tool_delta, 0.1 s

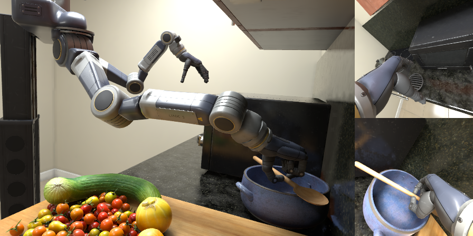R 274 221 567, 28 95 10, 95 -29 12, 1, tips 17 35 106, 19 56 108, 7 45 63, -10 43 56, -22 42 51. L 81 -5 1211, 10 98 -15, -99 8 -14, 96, tips 15 12 123, 21 -106 124, 4 -106 125, -13 -107 122, -28 -104 102. Camera 309, 1 15 99, 100 -6 0

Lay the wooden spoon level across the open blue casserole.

R500499500500500500499t500500499i500500500m500500500r500500500l500500500 L500500500500500500500
